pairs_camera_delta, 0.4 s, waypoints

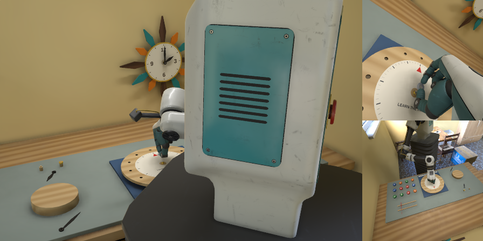R -59 103 1160, 0 93 37, -27 -36 89, 5, tips 18 31 108, 19 58 109, 7 45 63, -10 43 56, -22 42 51. Base. Camera 590, 0 -93 -37

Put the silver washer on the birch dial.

position x=+6 y=+10 z=-3 rotation rx=-0.5 ry=+0.0 rz=-0.2 grip=-5 thumb thumb_x=+0 thumb_y=+4 thumb_z=-4 index index_x=+1 index_y=-8 index_z=-5 middle middle_x=+0 middle_y=+0 middle_z=+0 ring ring_x=+0 ring_y=+0 ring_z=+0 little little_x=+0 little_y=+0 little_z=+0 | base forward=-1 left=+0 turn_left=+0.0
